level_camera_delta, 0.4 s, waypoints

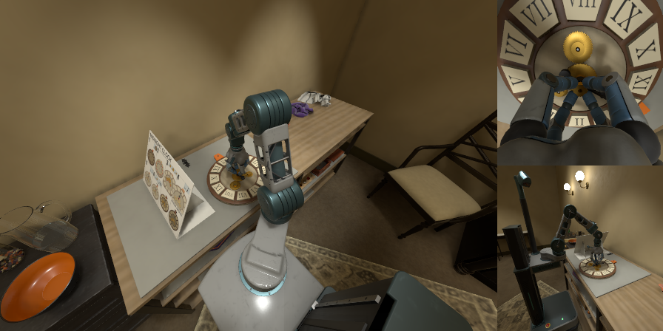R -54 672 571, 0 100 0, -45 0 89, 19, tips 0 -18 157, 19 0 157, 0 19 157, -19 0 157. Base. Head -41 48. Camera 1566, 0 74 67, 100 0 0

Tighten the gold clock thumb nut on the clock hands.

R499499501501608500486t500517491i473500484m500474485r525500486 B500500500
